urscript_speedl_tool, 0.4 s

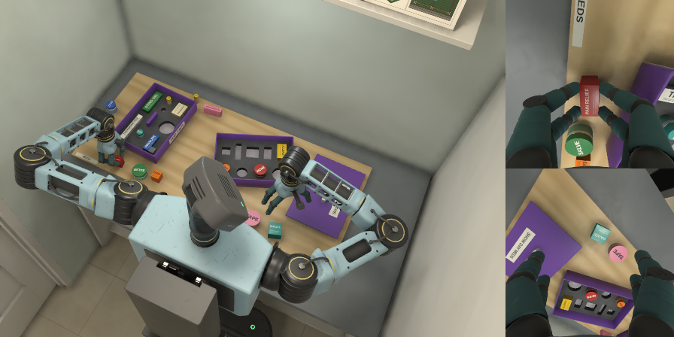R 150 1356 699, 0 100 0, -95 0 -33, 112, tips 19 -66 131, 19 66 131, -19 66 131, -19 -66 131. L -434 1505 935, 0 100 0, 29 0 96, 21, tips 18 18 131, 19 -19 131, -19 -19 130, -19 19 130. Base. Camera 1555, 3 86 51, 100 -3 0

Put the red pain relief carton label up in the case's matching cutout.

speedl(in_tool([0.000, 0.000, 0.000, 0.00, 0.00, 0.00]), a=5) # right
rq_move(0) # right
set_thumb([0.000, 0.000, 0.000]) # right
set_index([0.000, 0.000, 0.000]) # right
set_middle([0.000, 0.000, 0.000]) # right
set_ring([0.000, 0.000, 0.000]) # right
speedl(in_tool([-0.035, 0.016, -0.112, 0.02, 0.01, 0.09]), a=5) # left
rq_move(241) # left
set_thumb([0.000, 0.000, 0.000]) # left
set_index([0.000, 0.000, 0.000]) # left
set_middle([0.000, 0.000, 0.000]) # left
set_ring([0.000, 0.000, 0.000]) # left
set_base([0.000, 0.000, 0.000])
